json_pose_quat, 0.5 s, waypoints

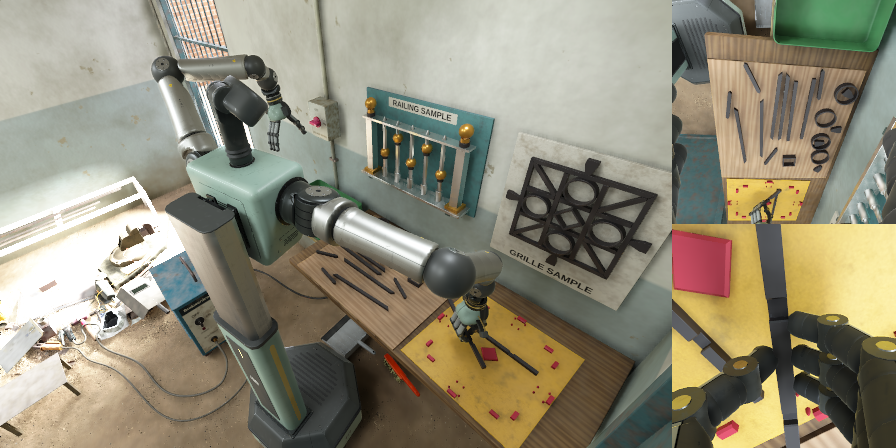R 289 -601 68, 0 1 -100, -71 70 1, 7, tips 0 -13 145, 23 11 147, 0 12 146, -23 12 146. L 444 244 489, 5 -17 -98, 98 -17 8, 126, tips 0 76 145, 23 -74 147, 0 -74 147, -23 -74 147. Base. Camera -403 -732 1058, 57 53 -63, 61 -78 -10
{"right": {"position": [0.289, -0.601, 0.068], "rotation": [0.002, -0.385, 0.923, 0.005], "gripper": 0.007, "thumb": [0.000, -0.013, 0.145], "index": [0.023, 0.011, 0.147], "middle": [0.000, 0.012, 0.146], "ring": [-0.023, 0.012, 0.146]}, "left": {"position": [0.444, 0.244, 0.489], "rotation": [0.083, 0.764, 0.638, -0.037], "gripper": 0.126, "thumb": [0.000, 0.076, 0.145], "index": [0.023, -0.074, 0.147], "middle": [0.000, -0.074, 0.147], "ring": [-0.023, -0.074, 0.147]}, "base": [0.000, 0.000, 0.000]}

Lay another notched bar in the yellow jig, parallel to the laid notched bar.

{"right": {"position": [0.249, -0.674, 0.053], "rotation": [0.001, -0.597, 0.802, 0.001], "gripper": 0.000, "thumb": [0.000, 0.000, 0.138], "index": [0.023, 0.003, 0.144], "middle": [0.000, 0.005, 0.143], "ring": [-0.023, 0.004, 0.144]}, "left": {"position": [0.444, 0.244, 0.488]}}
